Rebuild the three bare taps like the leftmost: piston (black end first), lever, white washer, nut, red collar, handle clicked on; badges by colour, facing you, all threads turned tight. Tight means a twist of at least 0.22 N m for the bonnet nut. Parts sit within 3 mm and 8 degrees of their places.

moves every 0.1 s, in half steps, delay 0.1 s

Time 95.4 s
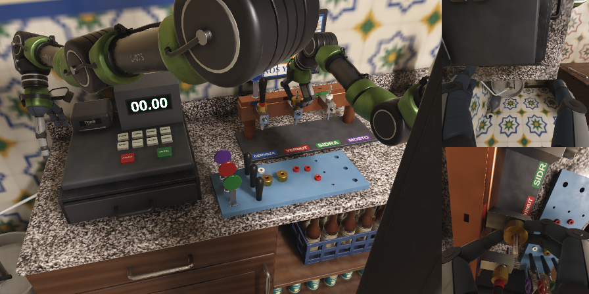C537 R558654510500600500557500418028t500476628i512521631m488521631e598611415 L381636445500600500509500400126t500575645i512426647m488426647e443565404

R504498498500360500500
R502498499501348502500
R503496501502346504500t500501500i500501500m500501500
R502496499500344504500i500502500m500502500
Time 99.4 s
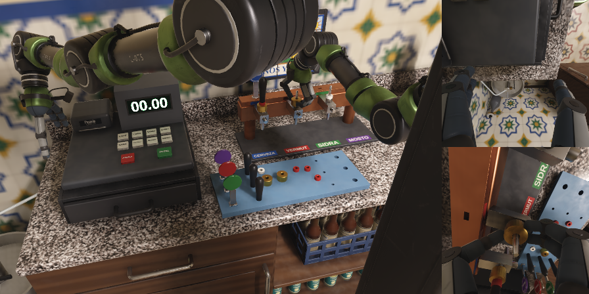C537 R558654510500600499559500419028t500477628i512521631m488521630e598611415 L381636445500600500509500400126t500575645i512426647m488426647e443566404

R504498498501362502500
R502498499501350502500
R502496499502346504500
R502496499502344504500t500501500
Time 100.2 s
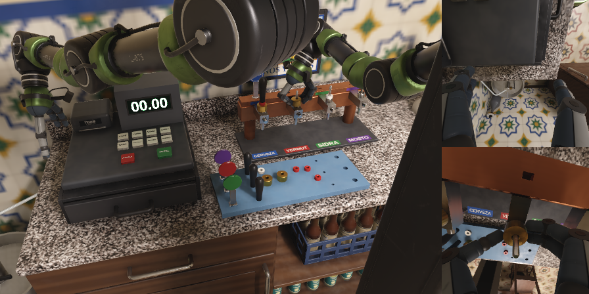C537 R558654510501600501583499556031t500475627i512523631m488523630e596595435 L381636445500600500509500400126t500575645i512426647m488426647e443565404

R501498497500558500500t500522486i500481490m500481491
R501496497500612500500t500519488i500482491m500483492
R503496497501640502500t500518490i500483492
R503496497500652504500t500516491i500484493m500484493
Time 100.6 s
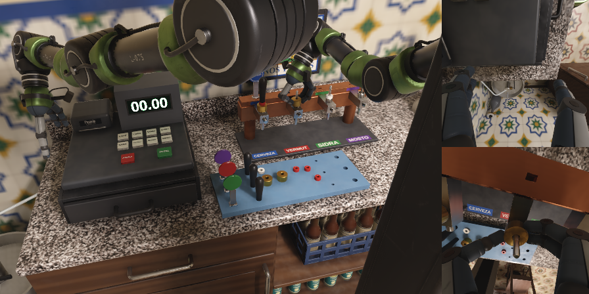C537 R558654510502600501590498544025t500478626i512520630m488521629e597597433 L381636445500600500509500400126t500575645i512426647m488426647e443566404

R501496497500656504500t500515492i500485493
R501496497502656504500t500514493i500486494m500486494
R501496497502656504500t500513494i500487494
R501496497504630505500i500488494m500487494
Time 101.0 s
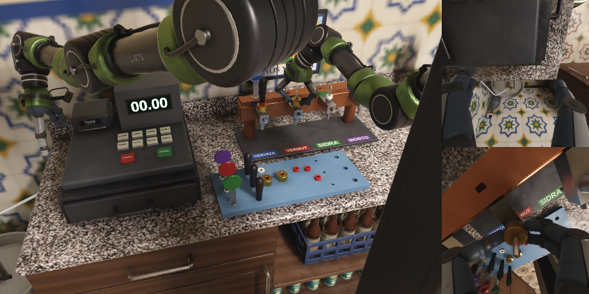C537 R558654510502600499592498461025t500478626i512520630m488521630e599608421 L381636445500600500509500400126t500575645i512426647m488426647e442566404

R499496498506582504500t500512495m500488495
R499496498505540502500t500511495i500490495m500489495
Rm500490495
Rt500511495i500491495
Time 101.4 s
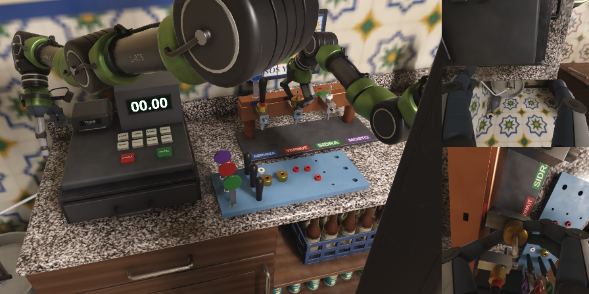C537 R558654510500600499557499418026t500477627i512520630m488520630e598611415 L381636445500600500509500400126t500575645i512426647m488426647e443565404

Rt500510496
Ri500491496m500491496
Rt500507497i500493497m500493497
R502496499501502502500t500503499i500498499m500497499
R501498497501494502500t500499500i500501500m500501500
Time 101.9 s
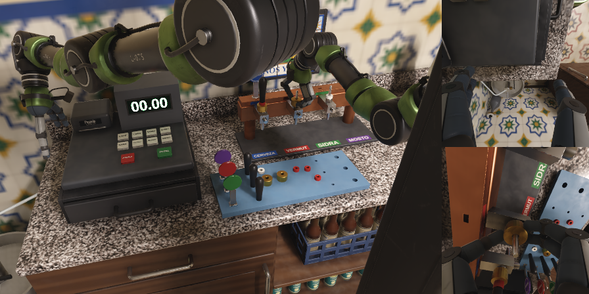C537 R558654510500600500555499417026t500477627i512520631m488520630e598611415 L381636445500600500509500400126t500575645i512426647m488426647e443565404

R501498497500454500500t500498500i500502500m500502500
R503498497500406500500t500498500i500502500m500502500
R504498498500370500500m500502500
R502498499501354502500
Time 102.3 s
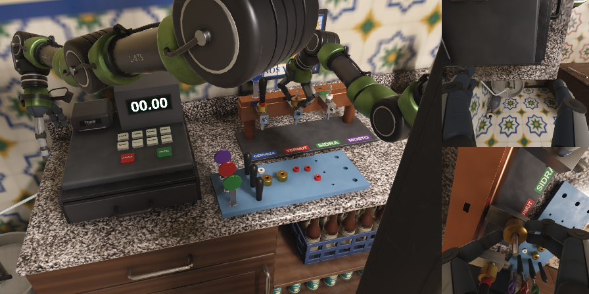C537 R558654509501600499578498437031t500475628i512523631m488522631e598611416 L381636445500600500509500400126t500575645i512426647m488426647e442565404

R503498501502348504500
R502496499502346504500
R501496497500344504500t500502500i500501500m500501500
R498494496500352504500t500498502i500499500m500499500
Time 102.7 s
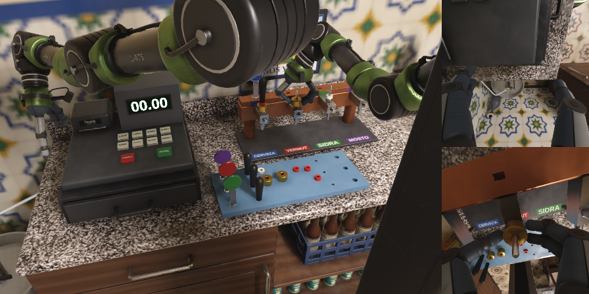C537 R558654510502600500598498517031t500474628i512523631m488523631e599603427 L381636445500600500509500400126t500575645i512426647m488426647e443565404

R500494496497392503500t500505499i500494498m500495498
R500494496499446503500t500514493i500487494m500487495
R503496497498522501500t500523485i500481490m500481491
R501498497500586500500t500518489i500484492m500485493
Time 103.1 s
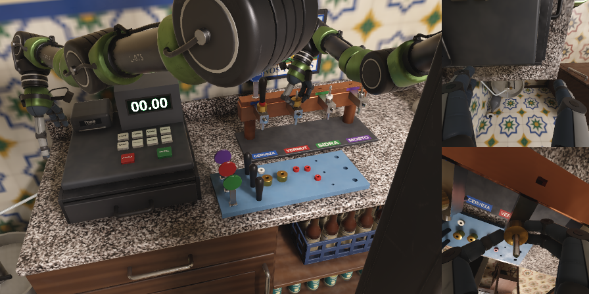C537 R558654510500600500575500566026t500478627i512521630m488521630e595592437 L381636445500600500509500400126t500575645i512426647m488426647e443565404

R501496497500630500500t500515492i500486493m500487494
R501496497501648502500t500511495i500489495m500490496
R501496497500654504500t500509496i500490496
R501496497502654504500t500510496i500489496
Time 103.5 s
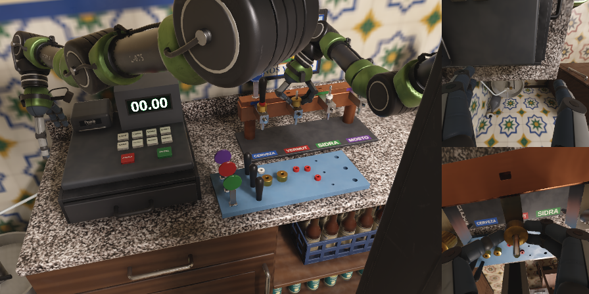C537 R558654510502600500600498504026t500478627i512521630m488520630e598602428 L381636445500600500509500400126t500575645i512426647m488426647e443566404

R501496497502656504500t500511495i500488495m500489496
R501496497503648503500t500509496i500491496m500492497
R502496499503608503500t500503499i500497499m500497499
R502496499505554502500t500499500i500501500m500501500
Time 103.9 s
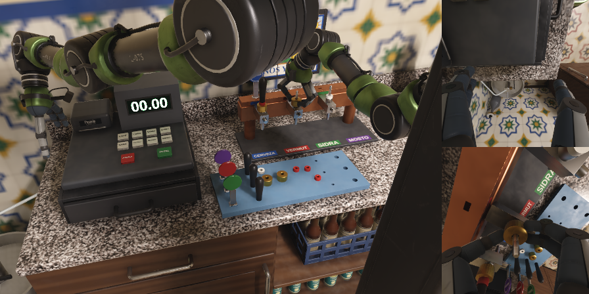C537 R558654510501600498569498427026t500477628i512520631m488520630e599610417 L381636445500600500509500400126t500575645i512426647m488426647e443565404

R501498497503478501500t500498500i500503500m500503500
R501498497502414499500
R504498498500372500500
R502498499501354502500t500500499
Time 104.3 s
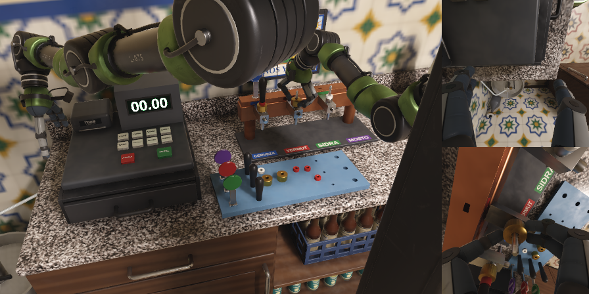C537 R558654509501600499578499437031t500475628i512523631m488522631e599611416 L381636445500600500509500400126t500575645i512426647m488426647e443565404

R502498499502348504500
R502496499502344504500
R501496497500344504500t500500501i500502500m500502500
R500494496499352503500t500498502i500499500m500499500
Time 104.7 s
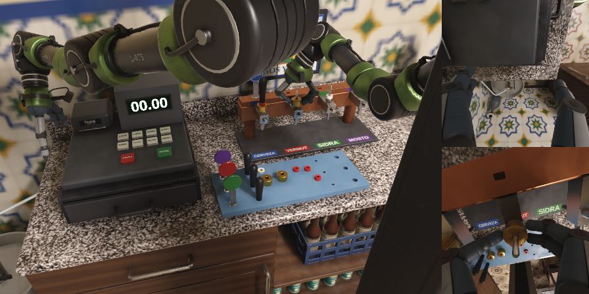C537 R558654510502600500598498518031t500475627i512523631m488523631e599603427 L381636445500600500509500400126t500575645i512426647m488426647e443565404

R500494496497392503500t500505499i500494498m500494498
R500496496499446503500t500515492i500486494m500486494
R501498497499522503500t500502501i500499500m500500501
R501498497500588500500t500501500i500497499m500497499
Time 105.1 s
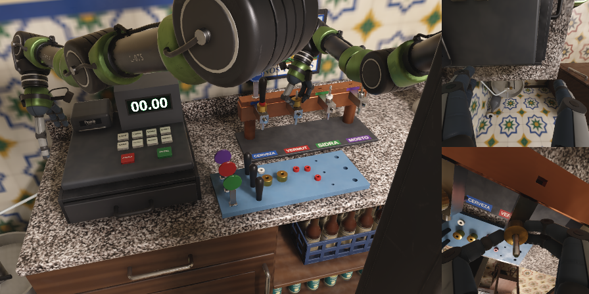C537 R558654510500600500575500566026t500478627i512521630m488521630e595592437 L381636445500600500509500400126t500575645i512426647m488426647e443565404

R501498497500630500500t500508497i500492497m500492497
R503498497500648500500t500515492i500488495m500488494
R501498497501654502500t500514492m500489495
R501498497502656504500t500513493m500489495
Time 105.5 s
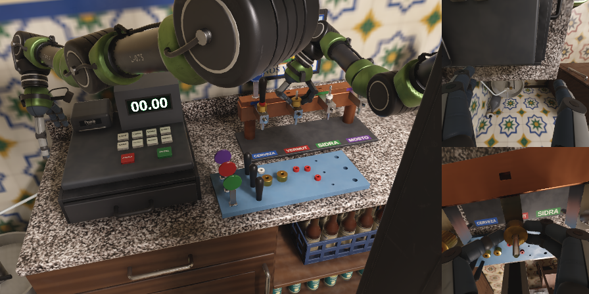C537 R558654510502600500600498504026t500478628i512521630m488520630e598602429 L381636445500600500509500400126t500575645i512426647m488426647e443566404

R501496497502656504500t500512494
R501496497503648503500t500509496i500492497m500492497
R502496499503608503500t500503499i500497499m500497499
R501496497505554502500t500499500i500501500m500501500
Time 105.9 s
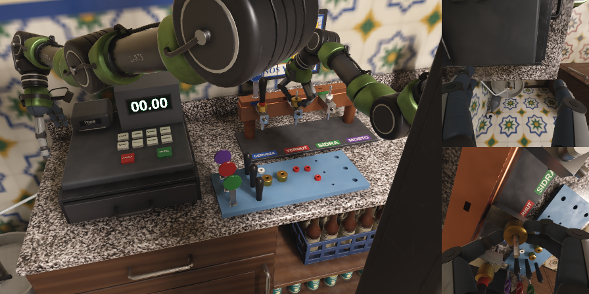C537 R558654510501600498569498427026t500478628i512520630m488520630e598610417 L381636445500600500509500400126t500575645i512426647m488426647e442565404

R501496497503478503500t500498500i500502500m500502500
R501498497503414501500i500503500m500503500
R504498498501372502500
R502498499501354502500
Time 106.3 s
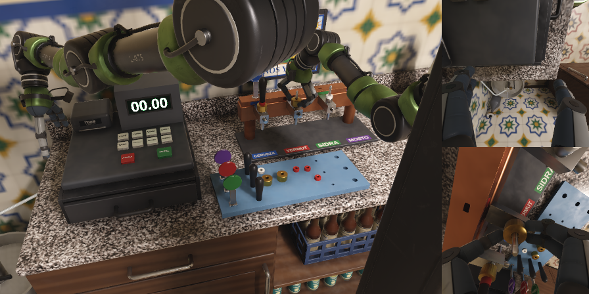C537 R558654509501600499578499437030t500475628i512523630m488522630e599611416 L381636445500600500509500400126t500575645i512426647m488426647e443565404

R502498499502348504500t500500499
R502496499502346504500
R501496497502346504500
R501494497499352503500t500502502i500497500m500497500
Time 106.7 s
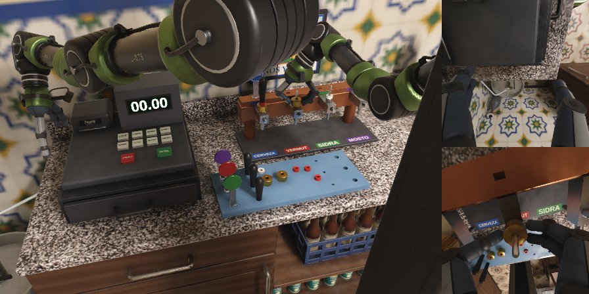C537 R558654510501600500598499517032t500475627i512524630m488523630e599603427 L381636445500600500509500400126t500575645i512426647m488426647e443565404

R500494496499392503500
R500494496497446503500t500500501i500498499m500498499
R500498496499522503500t500508496i500494497m500494497
R501498497500586500500t500515490i500489494m500488494
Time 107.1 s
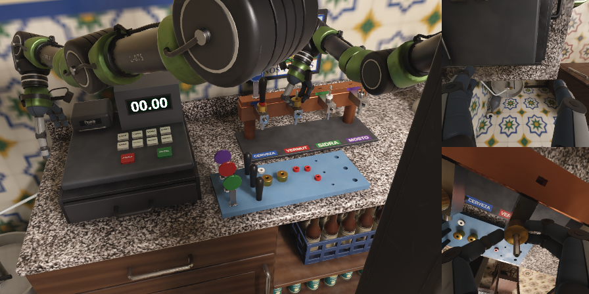C537 R558654510500600500575500566029t500476629i512522630m488521630e595592437 L381636445500600500509500400126t500575645i512426647m488426647e443565404

R503498497500628500500i500489495
R503496497500648500500t500514492i500487495m500487494
R503496497501654502500t500513494m500487495
R501496497502656504500i500488496
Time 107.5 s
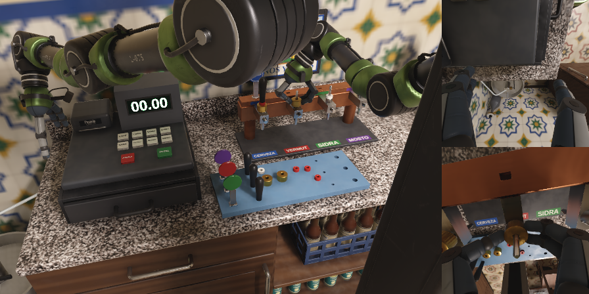C537 R558654510502600500600498504025t500478627i512521629m488520630e598602428 L381636445500600500509500400126t500575645i512426647m488426647e443566404

R501496497502656504500t500512494
R501496497504648505500t500511495i500489496m500489495
R499496498504606505500t500511495i500491496m500490495
Rt500510496i500492496m500491496
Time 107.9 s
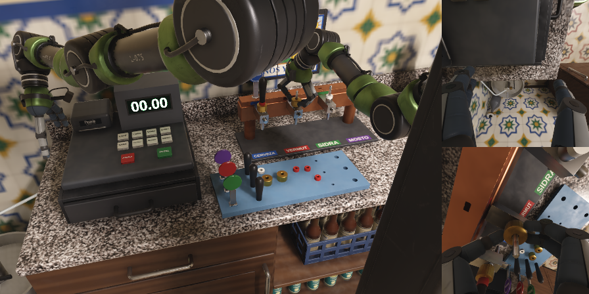C537 R558654510501600498575498434025t500478628i512520630m488520630e598610417 L381636445500600500509500400126t500575645i512426647m488426647e443566404

R499496498503524503500t500509496m500492496
Rt500508497i500493497
Rm500493496
R502496499502500499500t500507497i500494497
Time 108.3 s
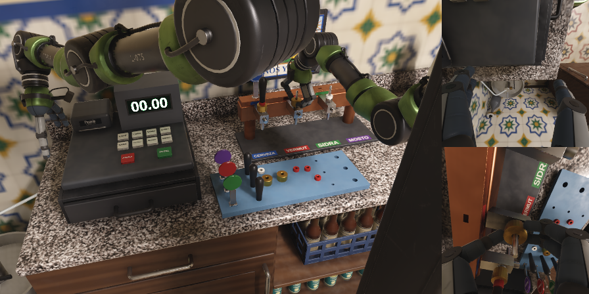C537 R558654510499600499555500417026t500477628i512520630m488520631e598611415 L381636445500600500509500400126t500575645i512426647m488426647e443565404

Rm500493497
R501498497500500500500
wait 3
Rt500504498i500496498m500496498
R499496498502494499500t500501500i500499500m500499500
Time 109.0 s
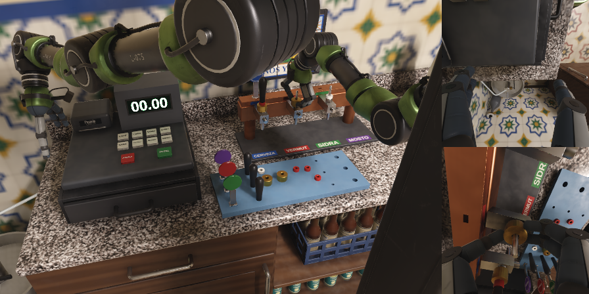C537 R558654510499600499555500417026t500477628i512520630m488520631e598611415 L381636445500600500509500400126t500575645i512426647m488426647e442565404

R499498498502454499500t500499500i500501500m500501500
R498498496502406499500t500497500i500503500m500503500
R501498497502370499500
R502498499501352502500
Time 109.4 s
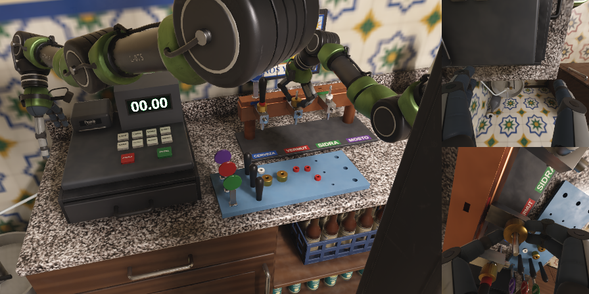C537 R558654509501600499578499437030t500475629i512523630m488521631e598611416 L381636445500600500509500400126t500575645i512426647m488426647e442565404

R503496501501348502500t500501500
R502496499500346504500
R502496499500344504500
R500496496500352504500t500503501i500497500m500498500
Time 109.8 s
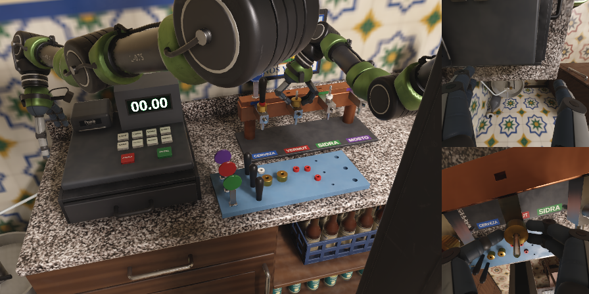C537 R558654510501600500598499517031t500475628i512524630m488523631e598603427 L381636445500600500509500400126t500575645i512426647m488426647e442565404

R500494496499392503500t500502500i500498500m500497499
R499494494499446503500t500509495i500493497m500492496
R501496497498522501500t500516490i500487494m500486494
R501498497500586500500t500516491i500487494m500486493
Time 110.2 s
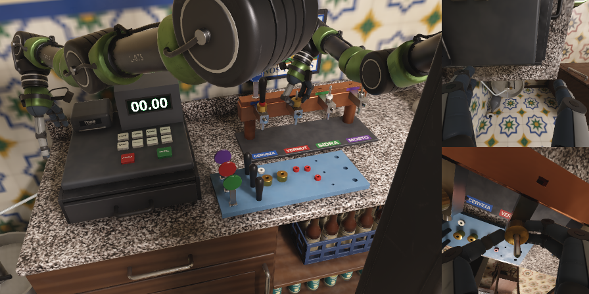C537 R558654509500600500575500566026t500478627i512522630m488522630e595592437 L381636445500600500509500400126t500575645i512426647m488426647e443566404

R501496497500630500500t500513493
R501496497501648502500t500511495i500490496m500488495
R501496497502654504500t500508497i500492497m500490496
R501496497502656504500t500509496i500491496m500489495
